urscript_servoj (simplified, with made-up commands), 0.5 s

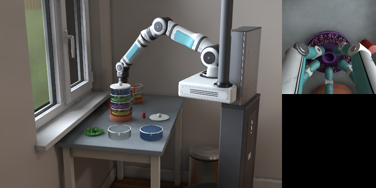R joints 4 59 77 0 43 43, 688 -47 34, 0 0 -100, 68 -74 0, 40, tips 0 -27 146, 27 -9 147, 17 23 147, -16 23 146, -27 -9 147. Torso joints 662. Base. Camera -601 1783 713, 51 -82 -26, -85 -53 -1
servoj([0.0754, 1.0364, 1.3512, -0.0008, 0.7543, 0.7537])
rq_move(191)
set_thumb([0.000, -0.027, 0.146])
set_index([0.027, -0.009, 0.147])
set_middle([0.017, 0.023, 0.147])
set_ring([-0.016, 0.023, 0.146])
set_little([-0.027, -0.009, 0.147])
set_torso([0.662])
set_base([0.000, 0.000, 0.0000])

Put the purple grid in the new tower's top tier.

servoj([0.0744, 1.0634, 1.3413, -0.0013, 0.7359, 0.7545])
rq_move(225)
set_thumb([0.000, -0.016, 0.143])
set_index([0.011, -0.004, 0.141])
set_middle([0.007, 0.010, 0.141])
set_ring([-0.008, 0.010, 0.141])
set_little([-0.011, -0.004, 0.141])
